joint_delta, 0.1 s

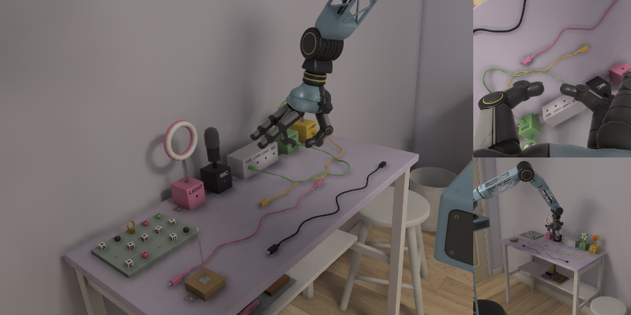R joints 49 58 27 93 -18 32 -77, 721 -314 128, 15 18 -97, 51 83 23, 28, tips 0 -27 158, 30 124 157, 0 24 160, -30 125 157. Torso joints 638. Camera 45 647 625, 63 -66 -40, -75 -66 -9

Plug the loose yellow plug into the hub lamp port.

R505500529523439494428499t500500500i500499500m500501499r500500500
